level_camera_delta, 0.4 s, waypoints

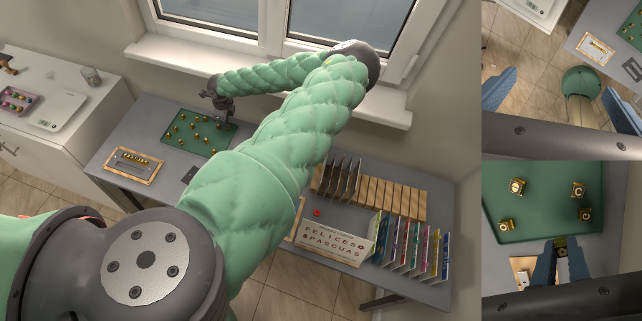R -102 930 739, 0 100 0, 29 0 96, 15. L -716 367 682, 0 100 0, 100 0 -7, 110. Base. Camera 1783, -4 85 52, 100 4 0

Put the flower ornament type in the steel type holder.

R345480470500503500485 L499501501 B500500500
